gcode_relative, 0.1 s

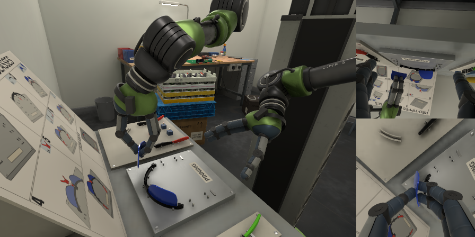R 448 -143 65, 1 6 -100, -73 68 3, 0, tips 0 -7 145, 12 8 146, -12 7 147. L 277 -22 51, 77 -28 -57, 29 95 -6, 126, tips 0 75 145, 12 -74 147, -12 -74 147. Base. Camera 614 184 313, -59 -69 -43, -77 63 4

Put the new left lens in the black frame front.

T1 G91 G1 X1.2 Y4.0 Z-3.5 A-0.4 B1.5 C0.0 S0.0
T2 G91 G1 X0.1 Y0.3 Z0.0
